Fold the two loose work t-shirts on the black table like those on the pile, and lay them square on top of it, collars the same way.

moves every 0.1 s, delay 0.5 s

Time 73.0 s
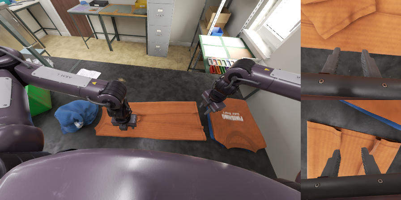C556 R578635321500600500530500405038e622543266 L469639297500600500600500495039e401544304 E506556

L483494533503500500500
L483494533503500500503
L483494533503500500500e493494493
L483494534503500500500
L483494534503500500500
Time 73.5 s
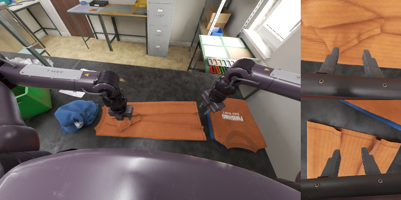C556 R578635321500600500530500405038e622543266 L462637310500600504600500496044e395543299 E506556

L483494533503500500504
L483494533503500500500
L483493533503500500500
L484493533503500500500
L484494533503500499503
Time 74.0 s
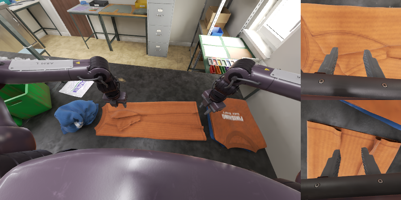C556 R578634321500600500530500405038e622543266 L453634329500600509600500496047e390541294 E506556

L485495530503500499500
L486495527e507495506
L489495521502500501500
L492496515
L496498507
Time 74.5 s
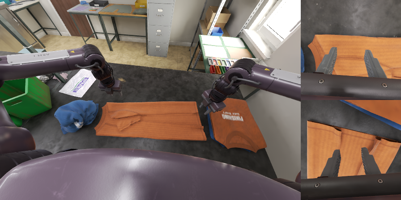C556 R578634321500600500530500405038e622543266 L444631348500599514600500495054e390540293 E506556

L499499501501500500500
L500499499
hold
hold
hold
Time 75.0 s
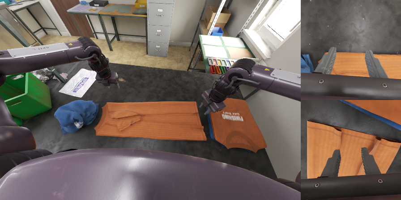C556 R578634321500600500530500405038e622543265 L438629361500599516600500495054e391539295 E506556

hold
L501499498
hold
L500499499
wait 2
L503501490499500500500
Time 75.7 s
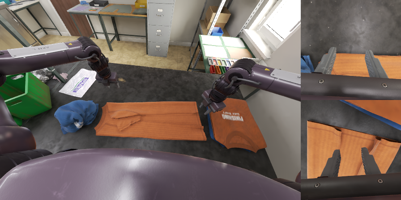C556 R578634321500600500530500405038e622543265 L438629361500599517600500495054e391539295 E506556

L507502481
L510505473498499500500
L513508468496499500497
L513511467496500500500
L512514468496500500500
L511516471496500500500
L509517474496500500500
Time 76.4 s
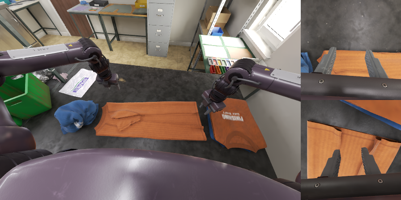C556 R578634321500600500530500405038e622543265 L440630356500599516600500495054e390540293 E506556

L507519477496500500497
L507520480496500500496
L505520483496500500500e508505508
L503521486496500500500
L501522490
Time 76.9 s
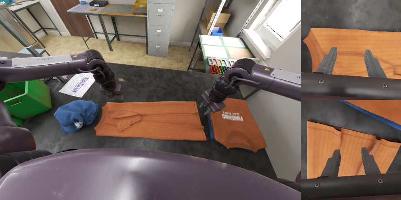C556 R578634321500600500530500405038e622543266 L446636341500600509600500496051e390542294 E506556

L500523492498500500500
L500520495
L500515497
L500508498
L499502499501500499497
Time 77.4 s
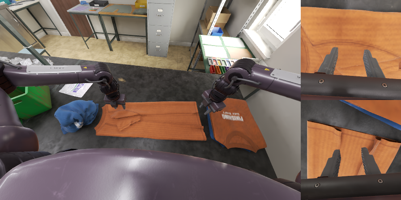C556 R578634321500600500530500405038e622543266 L449648331500600502600500496047e392546296 E506556

hold
L500499499500500500500
L500499499500500500509
hold
hold
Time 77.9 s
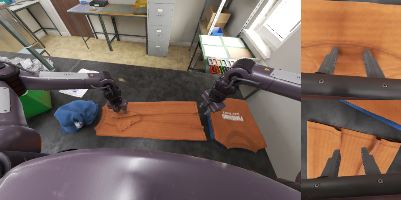C556 R578634321500600500530500405038e622543265 L450657328500600500600500496047e394550298 E506556

hold
hold
hold
hold
L500500501
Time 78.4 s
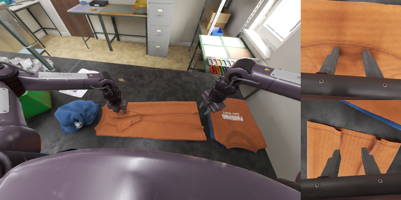C556 R578634321500600500530500405038e622543266 L449657329500600500600500496044e393551297 E506556

L500500504
L501500507
L500500510
L500501510
L500501510
L500500509
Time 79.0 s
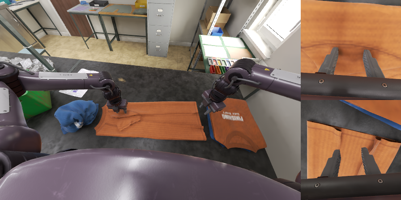C556 R578634321500600500530500405038e622543266 L449657329500600500600500496046e393551298 E506556

L500500510500501501500
L500500510
L500500509
L500500507
L500500506
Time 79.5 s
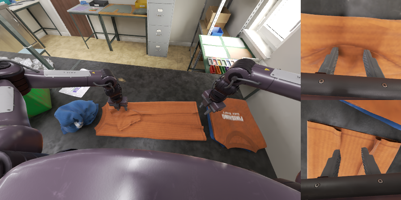C556 R578634321500600500530500405038e622543266 L450658335500600500600500496046e395551299 E506556

hold
hold
hold
L499500501
L499501504
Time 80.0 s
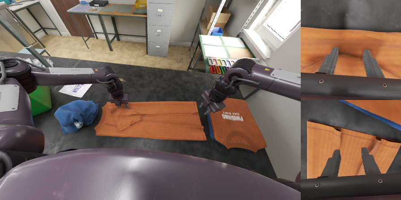C556 R578634321500600500530500405038e622543265 L450658340500600500600500495046e398551302 E506556

L498502506
L498502507
L498502508500499499500
L498502510
L498501512
L499500513
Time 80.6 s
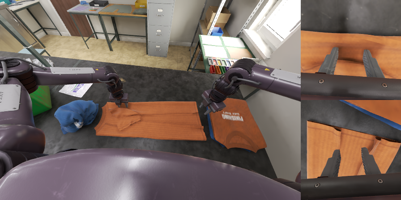C556 R578634321500600500530500405038e622543266 L450659342499600500600500495046e399551303 E506556

L500500515e513499509
L500500515
L501500515
L501500515
L500500514
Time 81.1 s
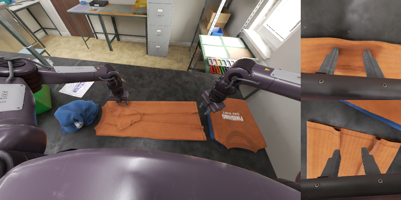C556 R578634321500600500530500405038e622543266 L449660347500600500600500496046e401552304 E506556

L500499513
L501498511
L501497510
L500493509
L499488509
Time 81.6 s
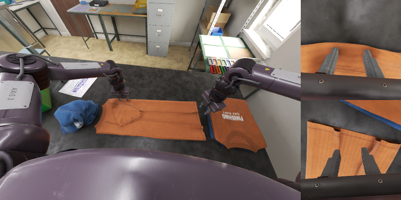C556 R578634321500600500530500405038e622543265 L449660356500600500600500496046e407552307 E506556

L500485506
L500485503
L500485501
L500486499
L501486498
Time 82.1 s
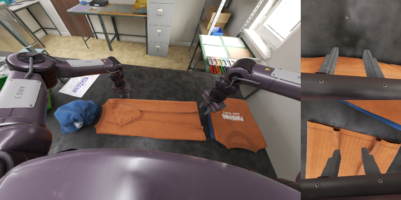C556 R578634321500600500530500405038e622543265 L450658363500600500600500496046e411552309 E506556

L502486497500500500497
L504486496
L505486496
L504487495
L504488495
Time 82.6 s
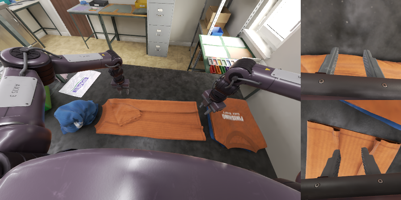C556 R578634321500600500530500405038e622543265 L450651365500600500600500496046e411548309 E506556

L504489496
L504490496
L504492496
L503494496
hold
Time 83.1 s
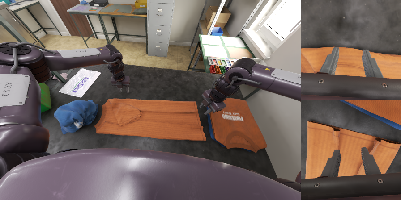C556 R578634321500600500530500405038e622543265 L452643363500600500600500496043e410545309 E506556

hold
hold
L500499499
B500499500
B497493501
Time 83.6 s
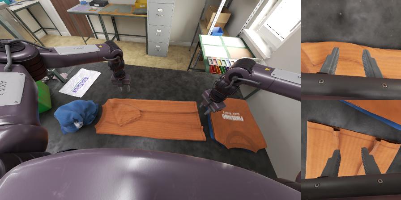C556 R578634321500600500530500405038e622543265 L454639362500600500600500496043e409543308 E506556

B492480503
B487467505
L505496496501500501500 B484456507
B481449507
L502499498 B480447508
B481450508
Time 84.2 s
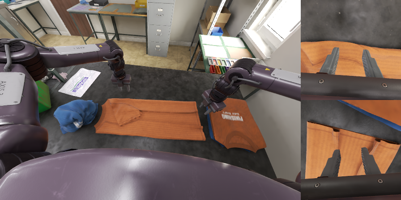C556 R579634320501600500530500405038e622543265 L455639361501600500600499496043e410543308 E506556

B484457507
R496499501 B488467505
B492479503
hold
hold
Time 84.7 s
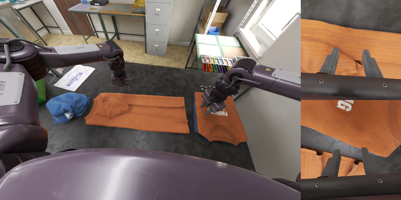C556 R578634321500600501530501405038e618543266 L454638362500600500600500496043e406543310 E506556

hold
hold
hold
hold
hold
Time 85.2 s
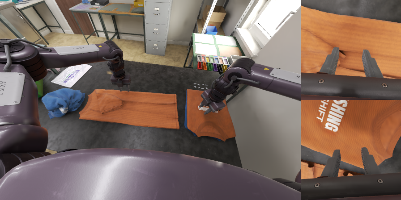C556 R577634321500600501530501405038e620543267 L453638362500600500600500496043e408543309 E506556

hold
hold
hold
R496500502500497500500 L507500494
R494502506500494500500 L516500489
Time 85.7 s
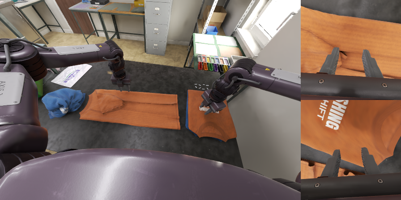C556 R578634321500600500530500405038e622543265 L454638362500600500600500496043e409543308 E506556

R491503510500491500500 L524501484
R489504513500488500500 L529503480500501500500
R486504516500486500500 L535504476
R484505517500485500500 L539504474500501500500
R483506518501484500500 L541503473
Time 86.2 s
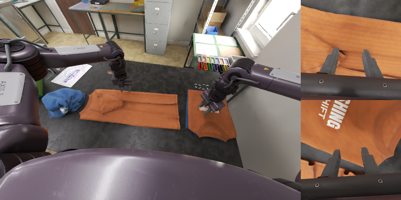C556 R577634322500600500533500406038e622543266 L457639360500600500600500496043e410543308 E506556

R484506518501484500500 L541503473500501500500
R485505518500484500500 L541504473e530498509
R484505518500484500503 L541504473500501499500e534493508
R484505518500484500500 L541503473500501499500e533497506
R484505518500484500500e476501521 L540504473e534505505
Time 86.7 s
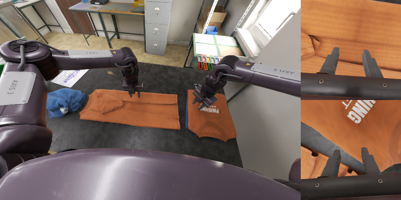C556 R570637330500600500555500417038e615543275 L475641349500600500600500495043e416545311 E506556

R483505518501484500500 L540503473500501500500
R483505519501484500500 L540503473
R484507517500484500500 L540505472500501500500
R483504519501484500500 L541503474
R484505518501484500500 L541503473500501500500e543497495
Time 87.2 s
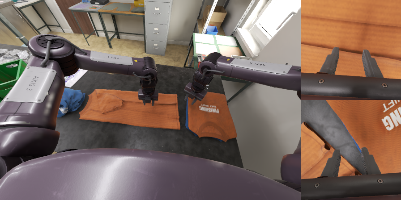C556 R561641342500600499580500440041e603543288 L500643333500600500600500493043e435544316 E506556

R484505517500484500500 L539503474e543495492
R485505516500486500500 L535503476500501499500
R487504514500488499500 L531503478
R489503511501490499500 L524502484
R491501507501492500500 L517501488500501500500
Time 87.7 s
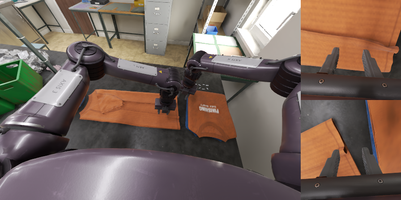C556 R553644352500600500594500465041e593544295 L521646320500600500600500492043e451548316 E506556

R495500503 L509500492
hold
hold
hold
hold
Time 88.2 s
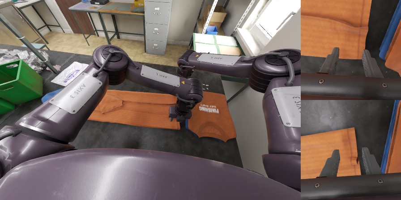C556 R546647360500600500599500488041e581545301 L539647309500600500600500490043e470549312 E506556

hold
L498499500
hold
hold
hold
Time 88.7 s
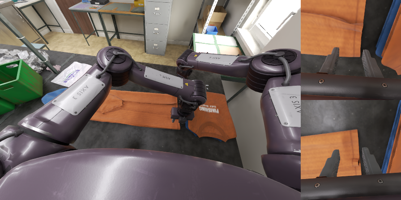C556 R545647361500600500599500490041e579546302 L540647308500600500599500490043e472549311 E506556

R498504499 L498504499
R497509499 L497509499
R496513499 L496513499
R495514499500500500500 L496514500
R495515499 L495515499
R495514499 L496514499
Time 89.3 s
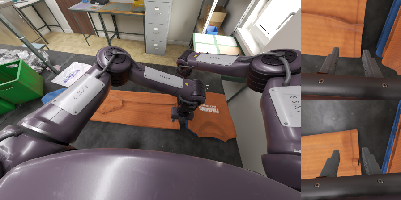C556 R545647361500600500599500490041e579546302 L540647308500600500599500490043e472549311 E506556

R495512498 L496512499
R497509499500500500500 L496510499
R498505499 L498506499501499500497
L499501499501499500496
L499499499500500500509
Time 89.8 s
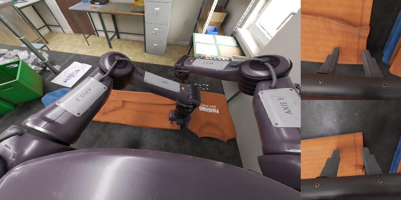C556 R543655361500600500599500490041e576550303 L538655308500600500599500490043e472553311 E506556

hold
hold
hold
hold
hold
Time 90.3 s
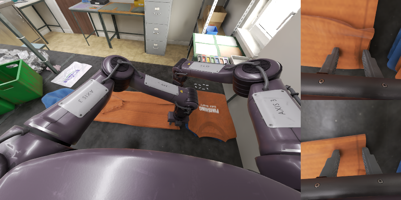C556 R542659361500600500599500490041e575553303 L538659308500600501600500490042e472556311 E506556

hold
R499500499 L499500499
L499501499
R499501499 L499502499
R499501499
R499501498
L499501499
R499501499 L499502499
R499502499
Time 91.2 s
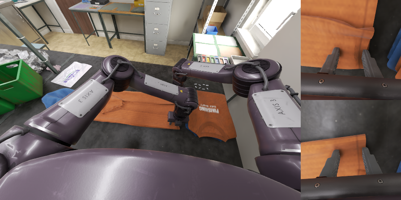C556 R542659361500600500599500490041e574553303 L538659308500600500600500490042e472556311 E506556

hold
hold
hold
L499502499
R499502498
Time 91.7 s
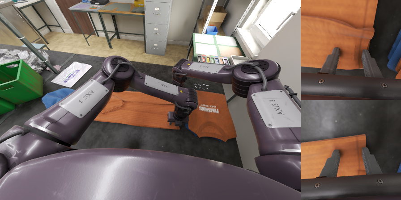C556 R542660361500600500599500490041e574554303 L538660309500600500600500490042e472556311 E506556

hold
hold
R499502499500500500494 L499502499500500500494
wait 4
R500502498
R500502498500500500496 L498502499500500500496
hold
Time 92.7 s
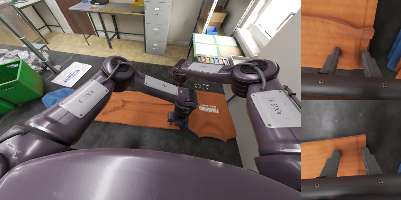C556 R543660361500600500599500490041e574554304 L538660309500600500600500490042e472557311 E506556

R499502498500500500494 L497502499500500501494
hold
R500502498499500500495 L498502500500500500495
R500503498
R499503498500500500495 L497502500500500501494
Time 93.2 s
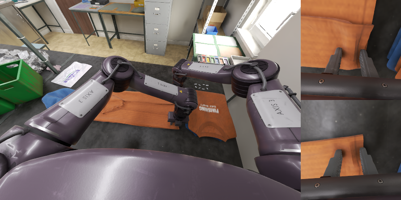C556 R542660361500600500599500490032e574554304 L538660309501600500600499490033e472557311 E506556

hold
R500502498500500500494 L498502499500500500495
L498503499
R500502498500500500496 L498503499500500501495
L497502499500500501500
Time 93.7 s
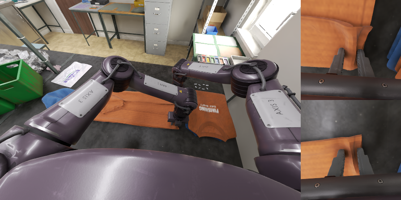C556 R542660361500600500600500490019e574554304 L538660309501600500600499490018e472557311 E506556

R500503498499500500497 L497502499500500501497
hold
R499502498
R499502498500500500500
hold
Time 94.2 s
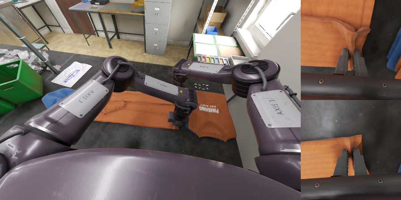C556 R543660361500600500600500490009e574554304 L538660309500600500600500490009e472557311 E506556

L498503499500500500500
hold
L498502499
R500503498
hold
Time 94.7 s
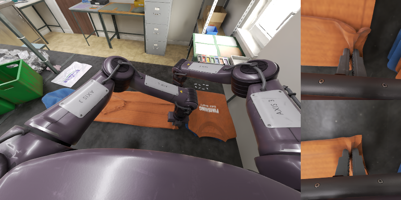C556 R542660361500600500600500490005e574554304 L538660309500600500600500490005e472557311 E506556

hold
hold
hold
hold
hold
R499502498
hold
hold
R500503498
hold
hold
hold
hold
hold
R499502498
hold
hold
R500503498
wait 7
